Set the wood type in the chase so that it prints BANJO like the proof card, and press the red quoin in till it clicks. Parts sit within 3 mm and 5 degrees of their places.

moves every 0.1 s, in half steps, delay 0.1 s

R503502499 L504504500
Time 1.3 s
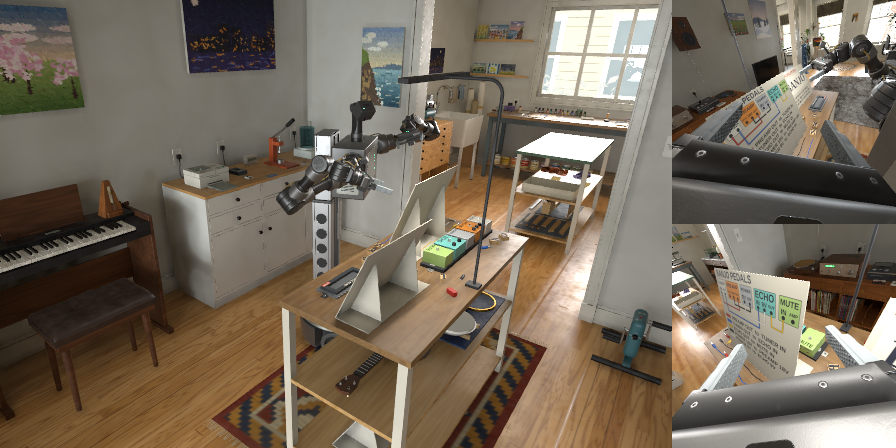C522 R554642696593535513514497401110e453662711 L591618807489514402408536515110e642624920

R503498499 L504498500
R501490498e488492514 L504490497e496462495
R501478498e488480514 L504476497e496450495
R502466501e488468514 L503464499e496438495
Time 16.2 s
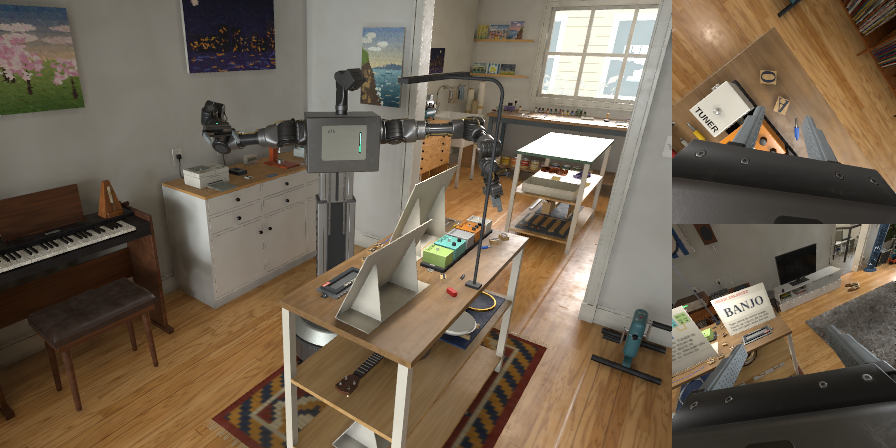C522 R382601720548535420415497448110e356623821 L689680742534594502504500400053e665598798

L521524510500496500500
L533538521499492501500
L542548526500488503500e502524514
L550558535500486503500e502526514
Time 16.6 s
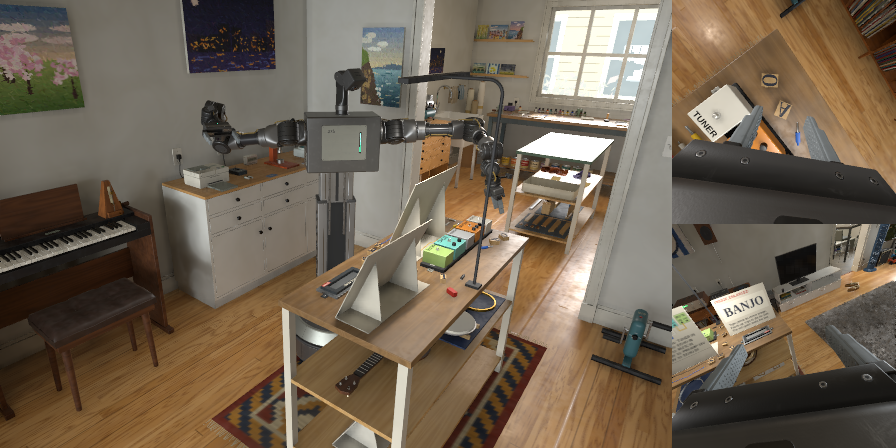C522 R382601720548535420415497448110e356623821 L692683744534594502506500400058e665600799

L554564539500484503500e501526510
Re499498496 L554568537499486501500e500522503
L545572529499488501500e499520493
L531572521499492501500e498518486
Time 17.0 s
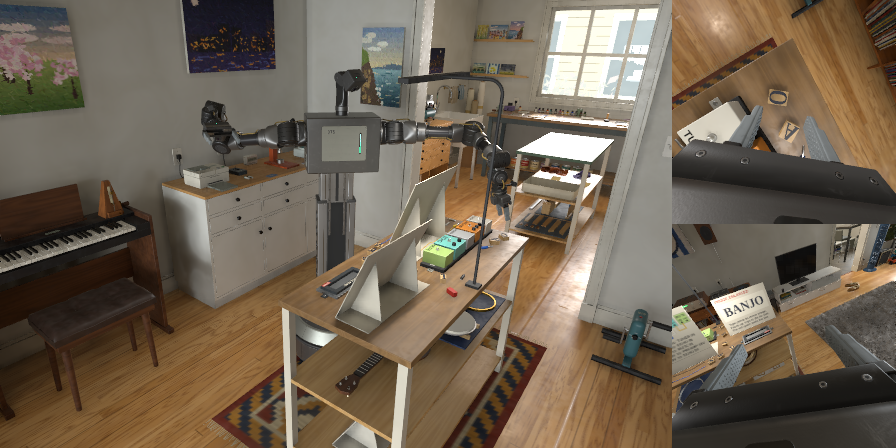C522 R382601720548535420415497448110e356623820 L703696752531595506517500402058e666605799

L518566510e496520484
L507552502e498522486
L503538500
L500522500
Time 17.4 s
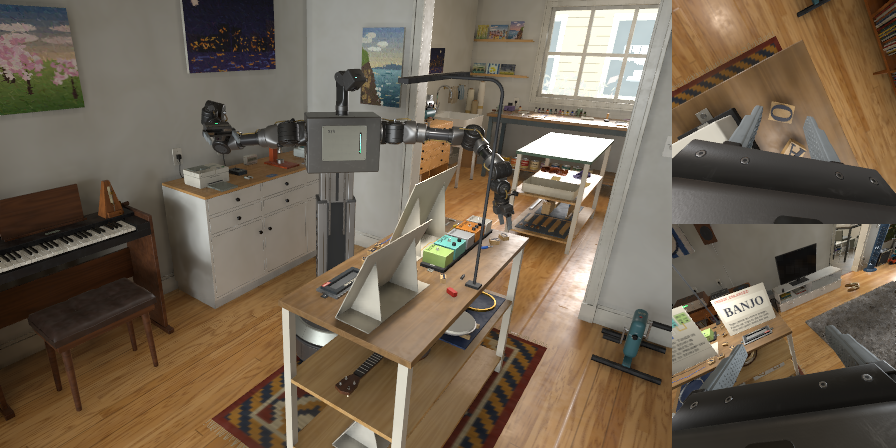C522 R382601720548535420415497447110e356623820 L707708754530595507521500402058e665609796

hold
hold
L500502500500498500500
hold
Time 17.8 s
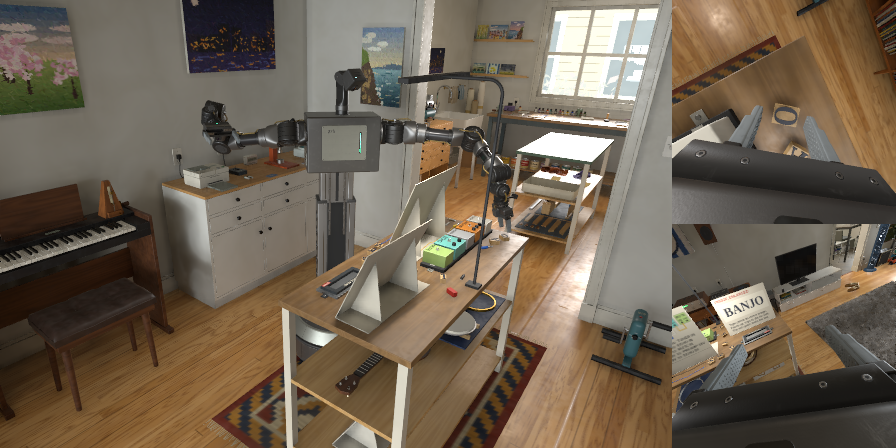C522 R382601720548535420415497448110e356623820 L707711754530595506521500402058e665610795

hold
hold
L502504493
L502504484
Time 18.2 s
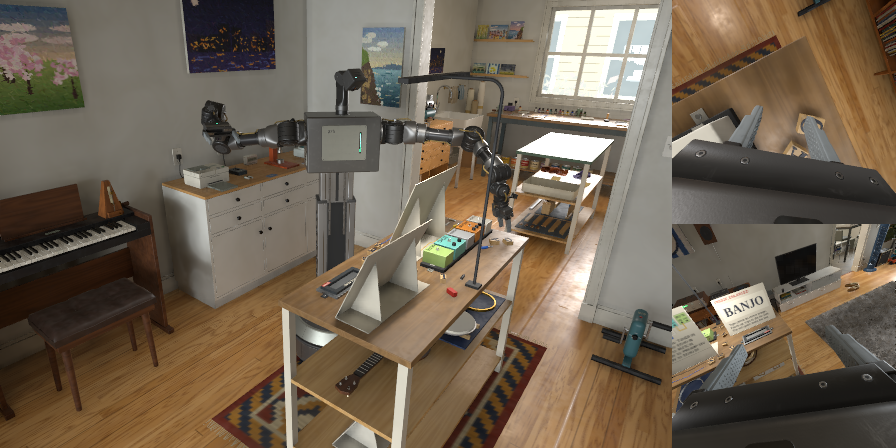C522 R382601720548535420415497448110e356623820 L707710754530595507522500402058e665610795

L500504480
L500504483
L502502490
L502502496
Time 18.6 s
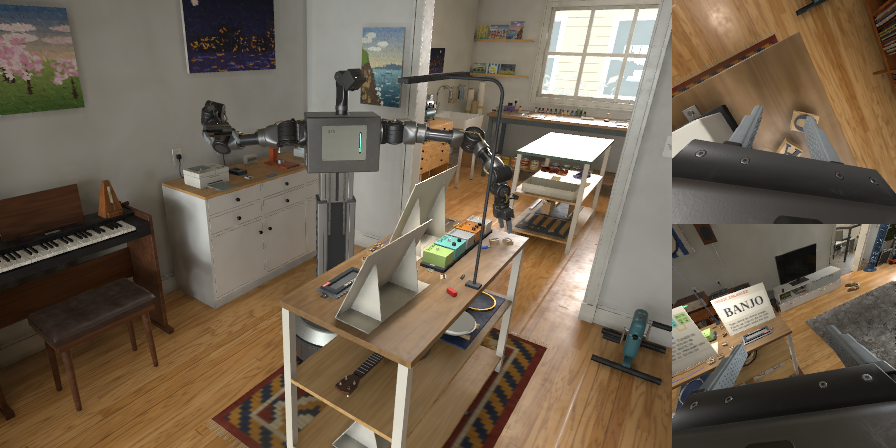C522 R382601720548535420415497448110e356623820 L707711751530595507522500402058e665611792

hold
hold
hold
L502504487
L502504473
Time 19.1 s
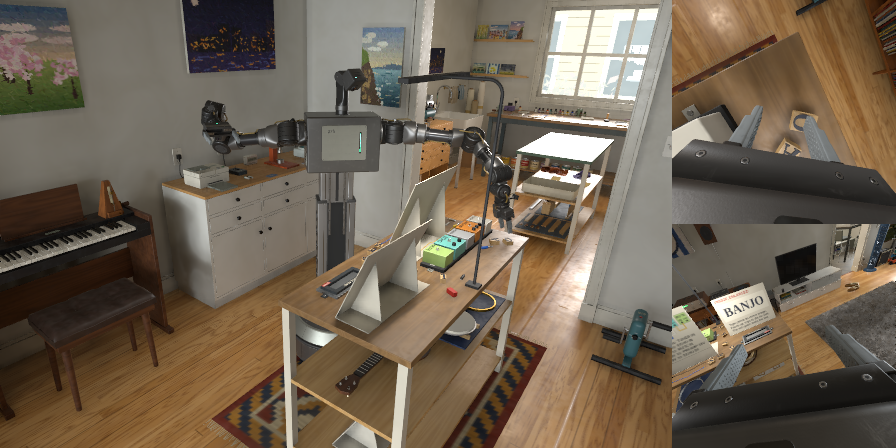C522 R382601720548535420415497448110e356623820 L707710751530595507522500402058e665611792

L502504462
L502504462
L502504465501502501500
L503504472
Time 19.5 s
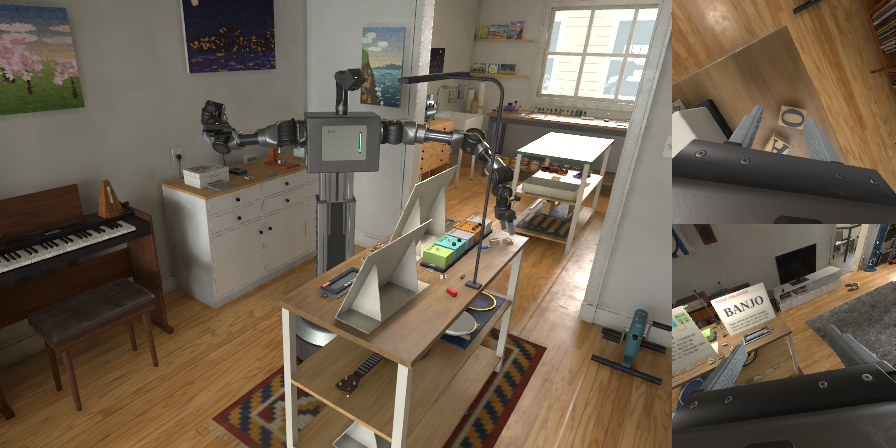C522 R382601720548535420415497448110e356623820 L707711745530595506522500402058e664611785

L502502484
hold
hold
hold
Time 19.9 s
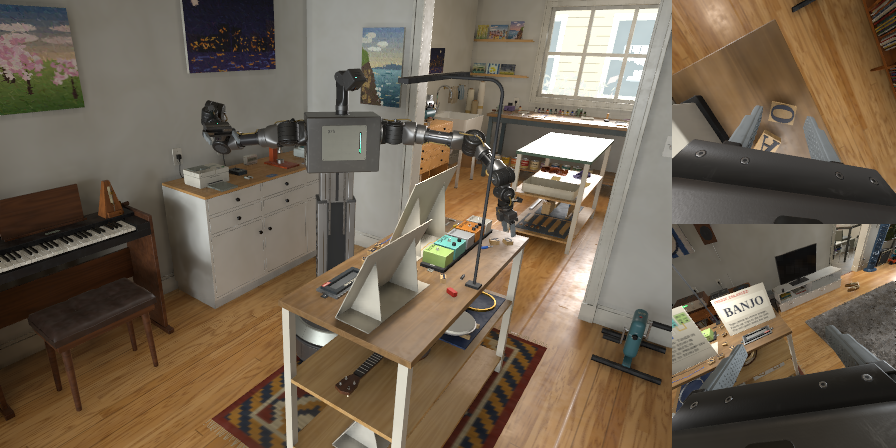C522 R382601720548535420415497448110e356623820 L707710741530595507521501402058e663612781

L501504499
hold
hold
hold
L501514501
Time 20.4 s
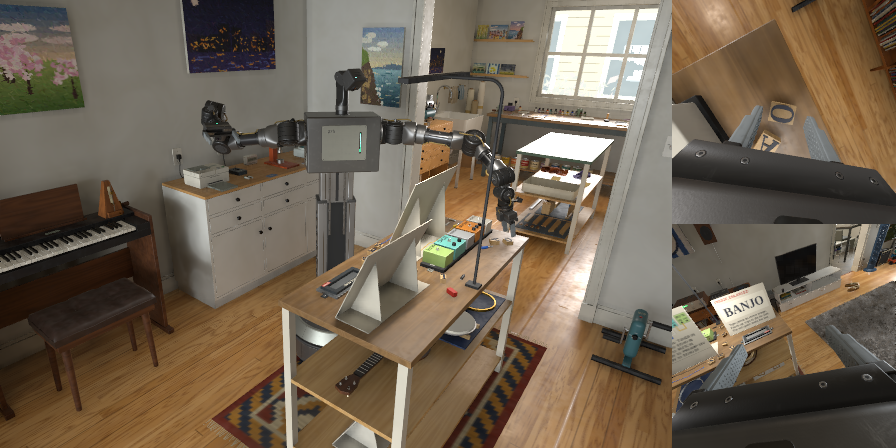C522 R382601720548535420415497448110e356623820 L707711741530595507521500402058e663612781

L503526500
L501536499499498499500
L503538497
L501536499
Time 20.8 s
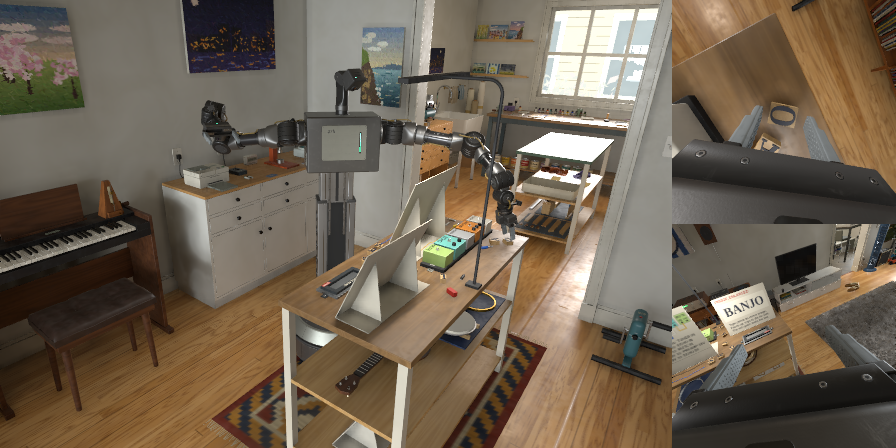C522 R382601720548535420415497448110e356623820 L707715741530595507521500402058e662614780

L500528500
L500518500
hold
hold
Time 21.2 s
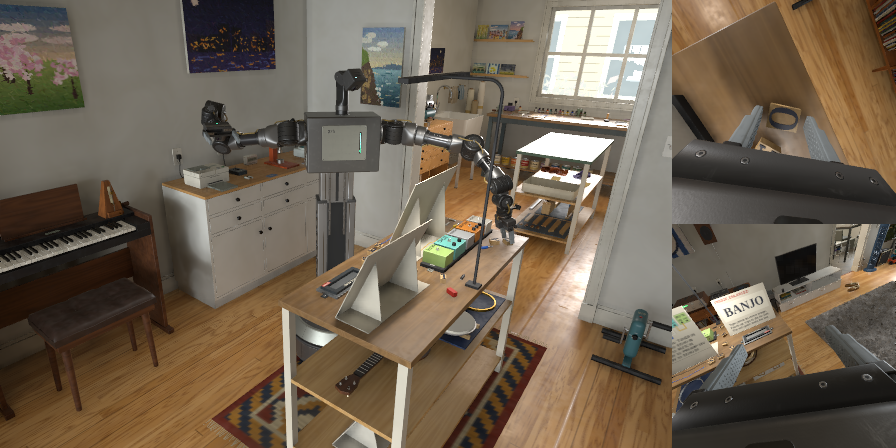C522 R382601720548535420415497448110e356623820 L707720741530595507522500402058e661617778

hold
hold
L503504500
L504506499
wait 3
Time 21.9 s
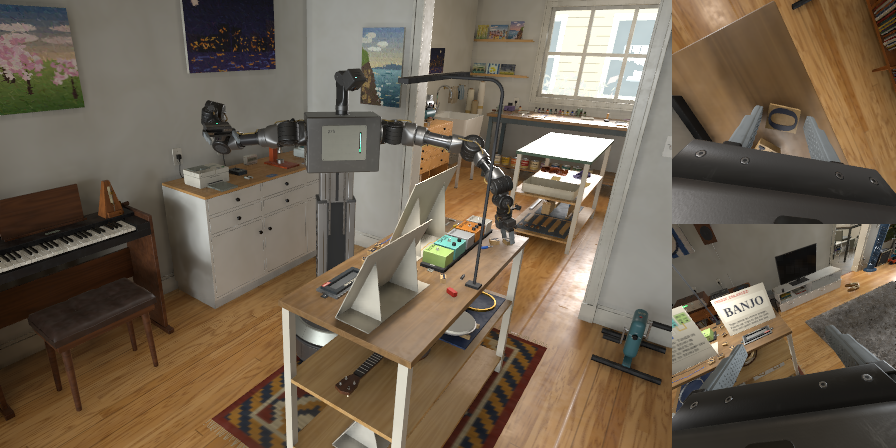C522 R382601720548535420415497448110e356623820 L708720741530595506522500402058e661618778

L503504500500500500473
hold
L500504500
hold
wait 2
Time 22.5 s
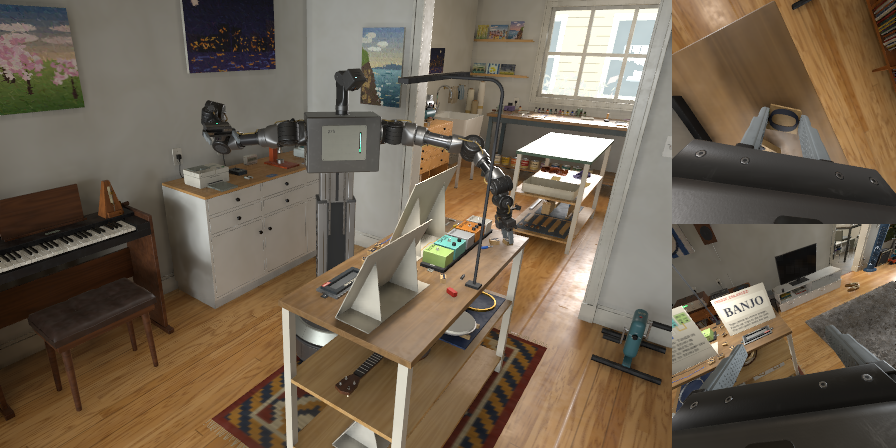C522 R382601720548535420415497448110e356623820 L708720741530595506522500402041e661618778

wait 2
L501486499
L501466499
L496440496500502500500
L486422488500506500500
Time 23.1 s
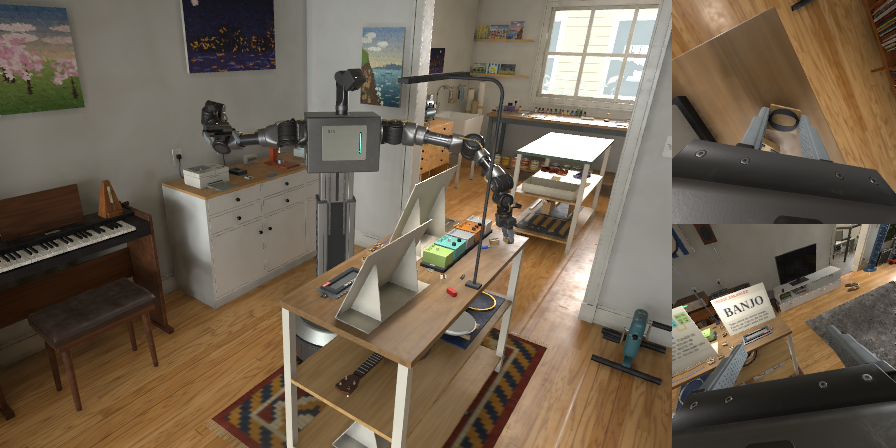C522 R382601720548535420415497448110e356623820 L708718741531595506522500402041e662616779

L465418469500514500500e509452524
L445428451501522499500e504458504
L427444435501528499500
L417458427501532499500
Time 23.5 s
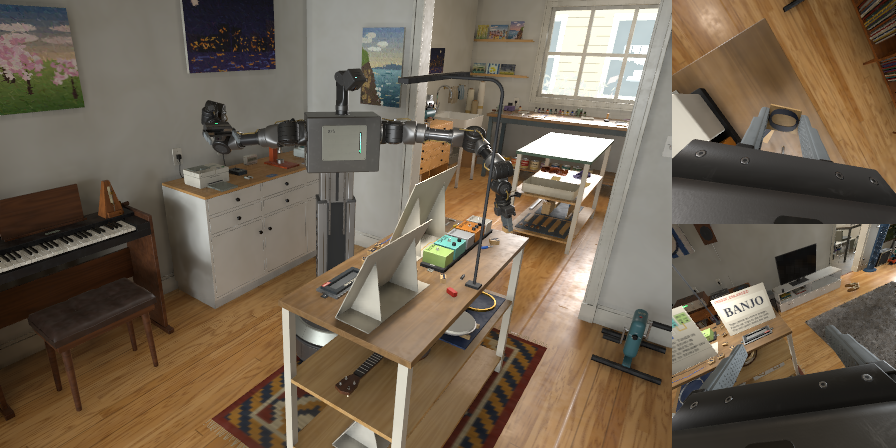C522 R382601720548535420415497448110e356623820 L703703737531595504515499401041e663607784

L415466426501534499500
L414468424501534499500
L414468424500534500500
L414466424500534500500e484474454
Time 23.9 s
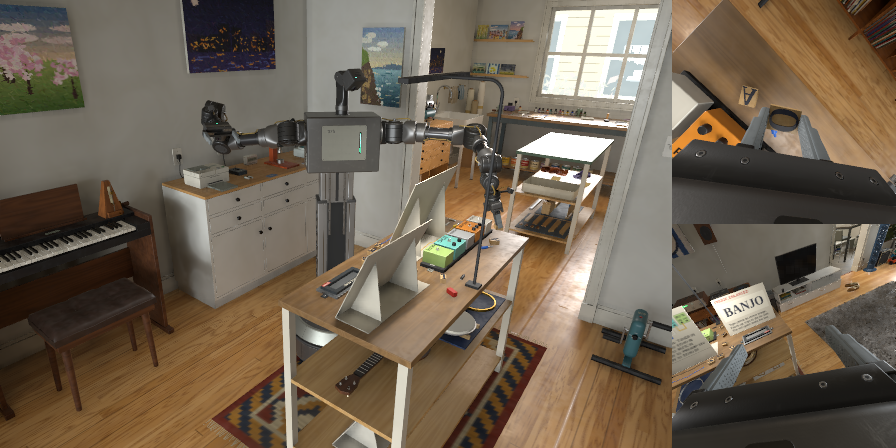C522 R382601720548535420415497448110e356623820 L684692721533594496490500401041e662604778

L414466424500534500500e480470447
L413466426500534497500
L413464426500534500500
L414462427501532501500e470466443
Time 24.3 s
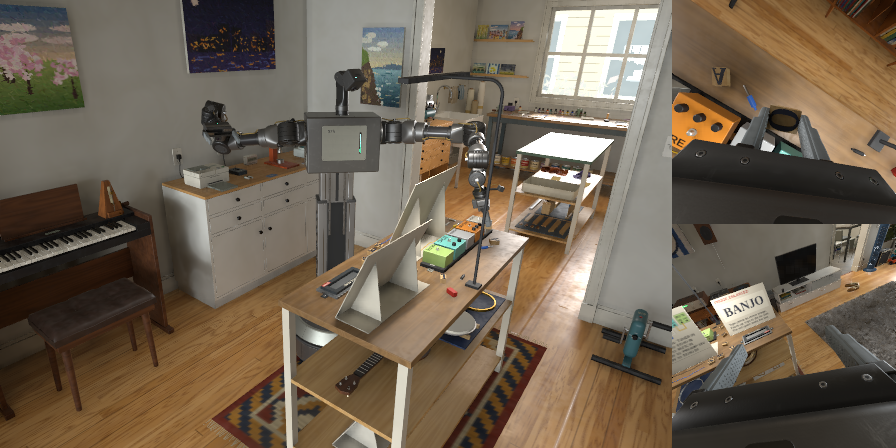C522 R382601720548535420415497448110e356623820 L666685706532594488466500406041e658599768

L413456429501532504500e465454440
L412454431501532504500e463454444
L414450433503532506500e460456447
L415446437506532506500e453444448
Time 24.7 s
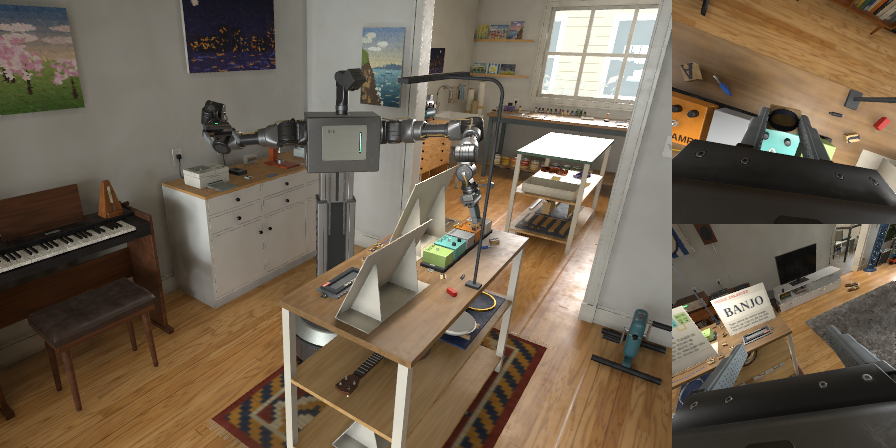C522 R382601720548535420415497448110e356623820 L648676692527594482446500416041e651591756

L418440440508530509500e449442449
L418436443510530513500e443436452
L419434447512528513500e437438452
L421432449512528513500e430442450
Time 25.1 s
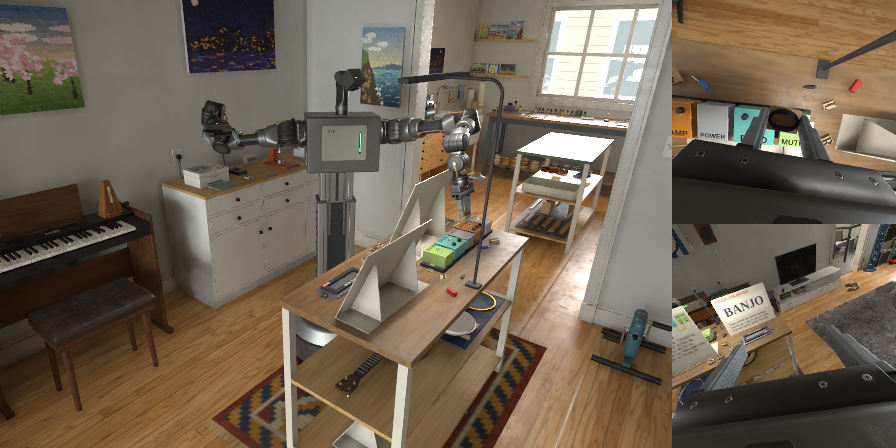C522 R382601720548535420415497448110e356623820 L631663680518597482429500430041e641581745

L415436451512530510500e425450450
L408442453512532510500e413448450
L403456457510532507500e411454453
L398464457507534504500
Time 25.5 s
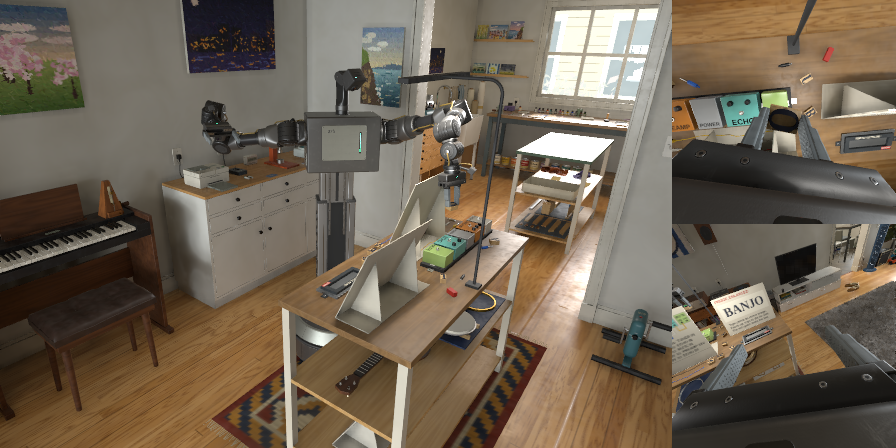C522 R382601720548535420415497448110e356623820 L613650670507599488416500446041e626570735

L395480462504536502500
L389490462500538500500
L392506465497538500500
L393516466494536500500
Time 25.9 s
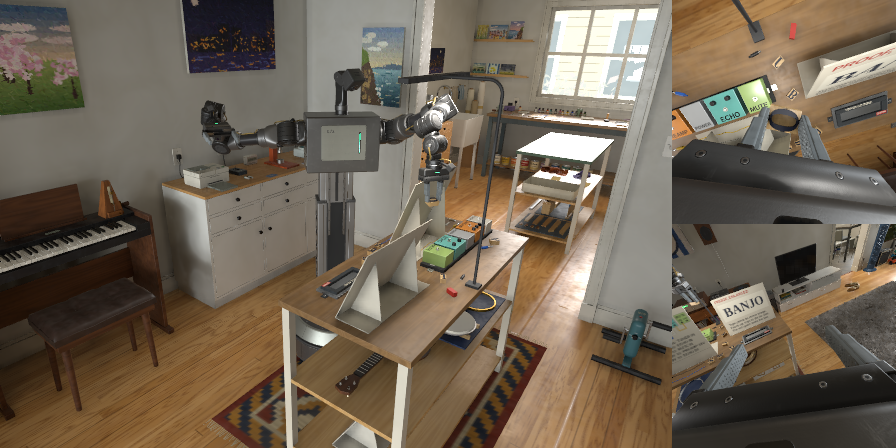C522 R381602720548535420415497448110e356623820 L591644662504599490405500469041e609566727

L395526468493536501500
L396534469493538501500
L402546469493538501500
L410558470491536503500
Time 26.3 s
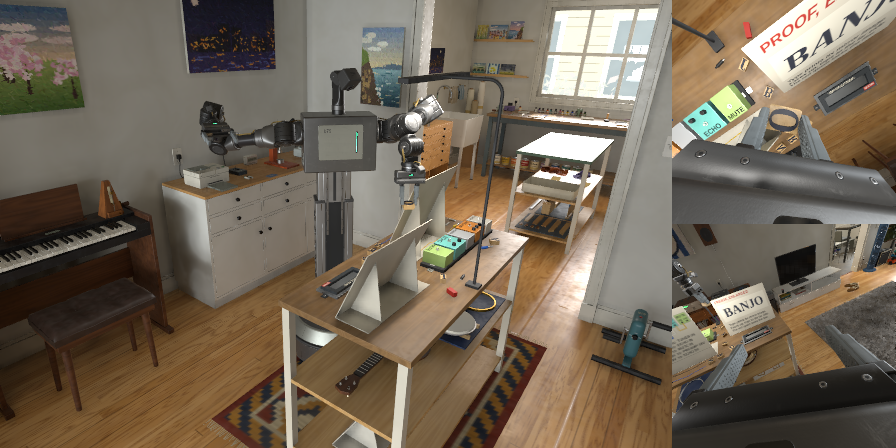C522 R380602721548534419415497448110e355622819 L566647657501599486400501495041e597569721

L416570473490536504500
L418578478490536504500
L418584484491534503500
L417588491491534503500
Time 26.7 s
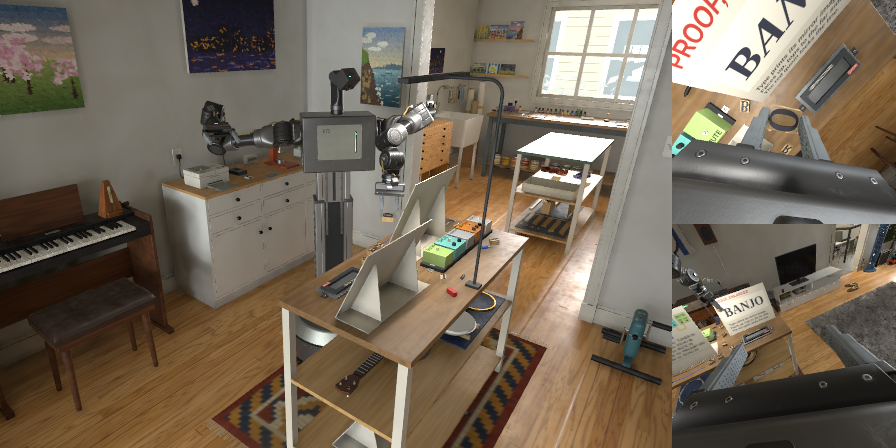C522 R382601720548535419415497448110e355622818 L548660653496598480402500520041e588577716

L424596495491532503500
L432600498493530504500
L441606499493528504500
L449608499493528504500
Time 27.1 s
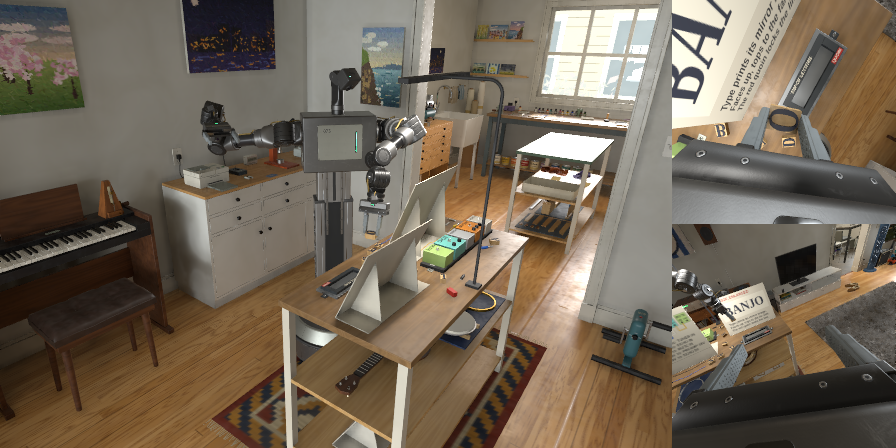C522 R381602721548534419415497448110e355622818 L532678652489597477409500542041e581589712

L456608498496526504500
L459604498496522504500
L468592498496516504500
L479580501497510503500
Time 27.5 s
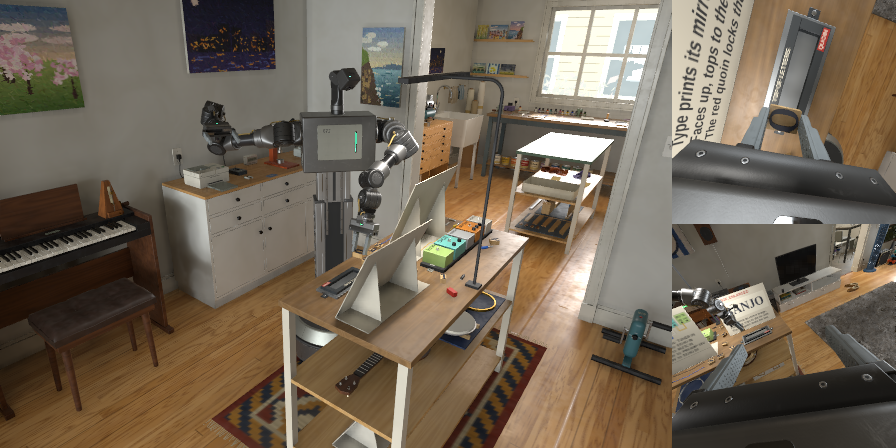C522 R382601720548534419415497448110e355622818 L522699652483596476418500558041e574605710

L492562500
L500546497e472526502
L504526496e479512501
L503512497
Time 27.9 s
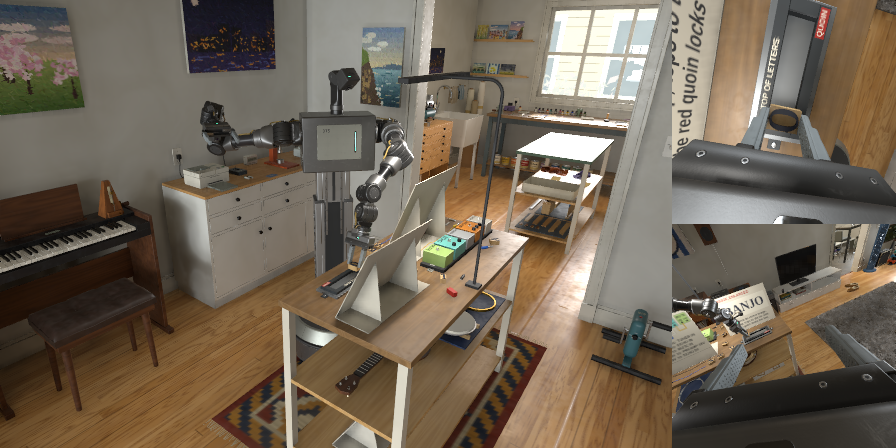C522 R381602721548534419415497448110e355622818 L519711653481595476421500561041e570615710

hold
hold
hold
hold
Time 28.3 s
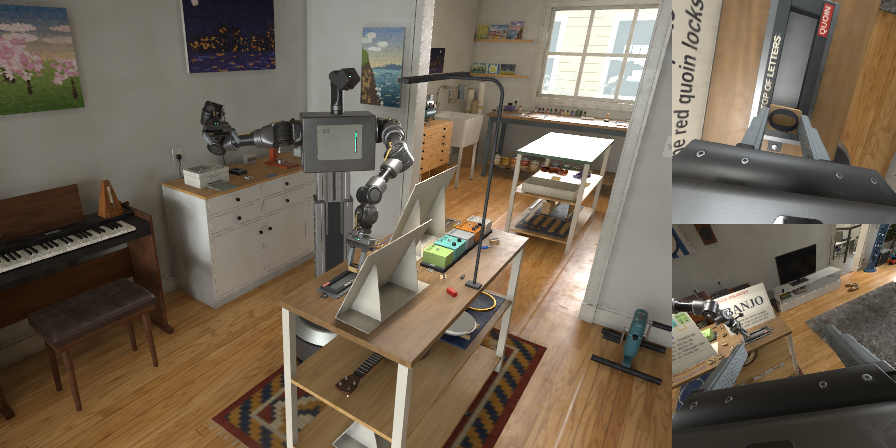C522 R382601720548534419415497448110e355622818 L519712653481595475421500561041e570617710

hold
hold
hold
L502504496
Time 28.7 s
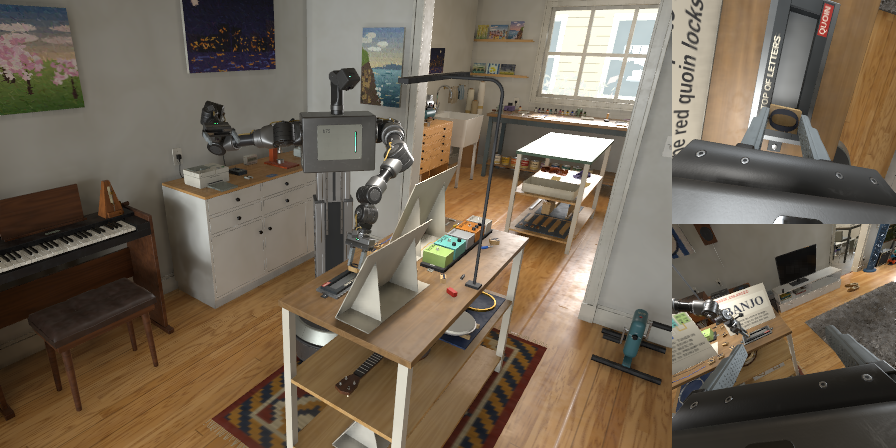C522 R381601721548534419415497448110e355622818 L519712653481595475421500561041e570617710

L500504494
hold
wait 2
L503506497
L503510497
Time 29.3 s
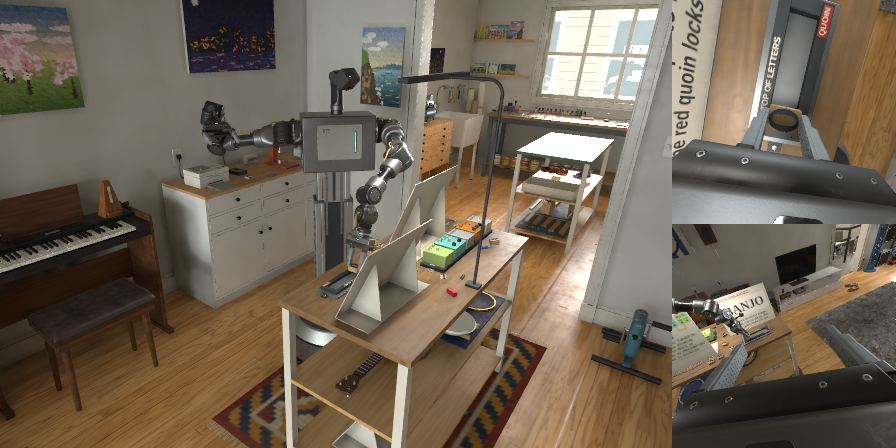C522 R381601721548534419415497448110e355622818 L519712652481595475421500561041e570617711

L502514496
L502516496
L500516497
L501516499
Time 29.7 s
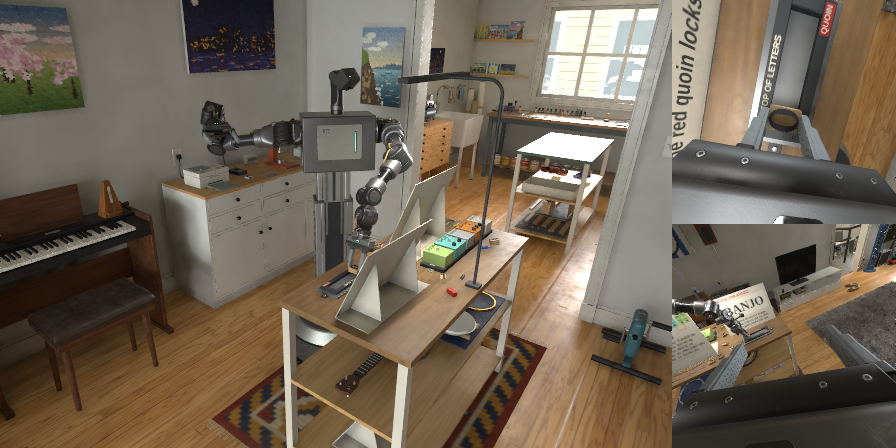C522 R381601721548534419415497448110e355622818 L519714652481595475421500561041e569618711

L502514496
L502514496
L502514496
L503514497
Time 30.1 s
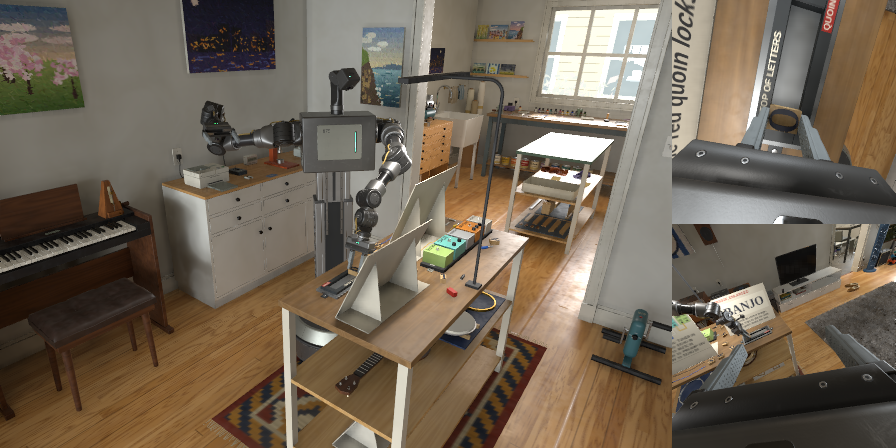C522 R381601721548534419415497448110e355622818 L519716652481595475421500561041e569620711

L503512497
hold
hold
hold
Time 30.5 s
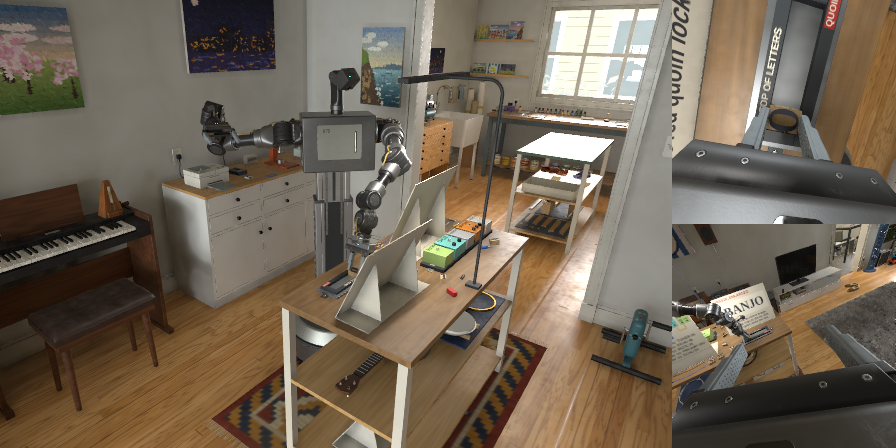C522 R381601721548534419415497448110e355622818 L519718652481595475421500561041e568621711

hold
L502506496501500499517
hold
L502506496500500500500
L500506497
hold
